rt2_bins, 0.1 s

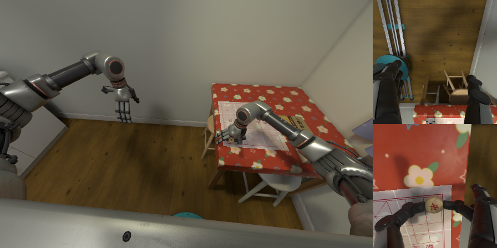R 546 -220 23, -1 5 -100, 0 100 5, 29, tips 0 -26 128, 23 80 145, 0 21 130, -23 82 144. L 573 331 203, 0 0 -100, 100 -7 0, 126, tips 0 76 145, 23 -74 147, 0 -74 147, -23 -74 147. Base. Head 5 50. Camera 127 7 651, 64 5 -77, 9 -100 0

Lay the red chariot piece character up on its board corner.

0 129 129 124 128 128 128 227 128 128 128 128 128 128 128 128 128 128 128 128 128 128 128 128 128 128 0 128 128 128 128 128 128 128 128 128 128 128 128 128 128 128 128 128
